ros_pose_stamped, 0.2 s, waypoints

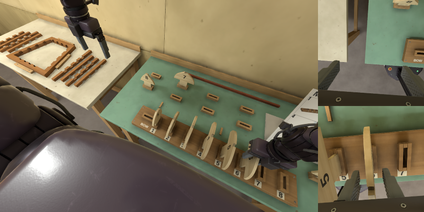R 364 -240 126, 0 0 -100, 1 -100 0, 40. L 407 484 331, 0 0 -100, 0 -100 0, 110. Base. Head 28 57. Camera 117 34 646, 47 25 -84, 47 -88 0
right_pose: {position: {x: 0.3641, y: -0.2405, z: 0.1264}, orientation: {x: -1.000, y: -0.003, z: -0.002, w: 0.001}}
right_gripper: {position: 0.0398}
left_pose: {position: {x: 0.4071, y: 0.4839, z: 0.3310}, orientation: {x: 1.000, y: 0.000, z: -0.001, w: 0.001}}
left_gripper: {position: 0.1100}
base: {forward: 0.0000, left: 0.0000, turn_left: 0.000}
head: {pan: 0.491, tilt: 1.003}

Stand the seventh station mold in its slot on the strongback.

right_pose: {position: {x: 0.3673, y: -0.2356, z: 0.1659}, orientation: {x: -1.000, y: 0.005, z: -0.002, w: 0.001}}
left_pose: {position: {x: 0.4065, y: 0.4839, z: 0.3312}, orientation: {x: 1.000, y: 0.000, z: -0.001, w: 0.001}}
base: {forward: 0.0000, left: -0.0001, turn_left: 0.000}
